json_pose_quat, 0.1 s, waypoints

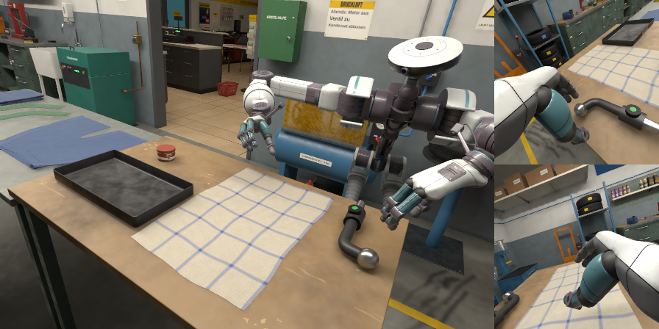R 652 -439 142, 63 60 -49, 78 -48 41, 76, tips 21 10 153, 30 106 155, 6 106 155. L 854 -12 140, -15 -23 -96, -74 67 -5, 75, tips 21 -10 153, 30 -106 155, 6 -106 154. Base. Camera 1525 -160 515, -84 -32 -43, -38 92 7
{"right": {"position": [0.652, -0.439, 0.142], "rotation": [0.068, -0.698, -0.508, -0.501], "gripper": 0.076, "thumb": [0.021, 0.010, 0.153], "index": [0.030, 0.106, 0.155], "middle": [0.006, 0.106, 0.155]}, "left": {"position": [0.854, -0.012, 0.140], "rotation": [0.114, 0.398, -0.907, 0.077], "gripper": 0.075, "thumb": [0.021, -0.010, 0.153], "index": [0.030, -0.106, 0.155], "middle": [0.006, -0.106, 0.154]}, "base": [0.000, 0.000, 0.000]}

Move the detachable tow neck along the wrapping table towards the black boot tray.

{"right": {"position": [0.692, -0.365, 0.134], "rotation": [0.085, -0.780, -0.392, -0.480], "gripper": 0.077, "thumb": [0.022, 0.010, 0.153], "middle": [0.006, 0.106, 0.154]}, "left": {"position": [0.896, -0.032, 0.107], "rotation": [0.124, 0.361, -0.920, 0.084], "gripper": 0.076}}
